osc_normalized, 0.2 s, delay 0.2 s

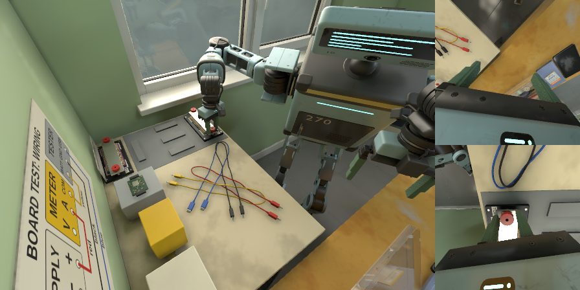R 244 -465 48, -1 1 -100, 93 -36 -1, 35. L 469 74 234, 0 0 -100, 0 100 0, 110. Base. Camera 864 -153 606, -66 -30 -69, -42 91 0

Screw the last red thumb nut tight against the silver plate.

[0.000, 0.000, 0.000, -0.009, 0.009, 0.007, 0.71, 0.000, 0.000, 0.000, 0.000, 0.000, 0.000, -1.00, 0.000, 0.000, 0.000]
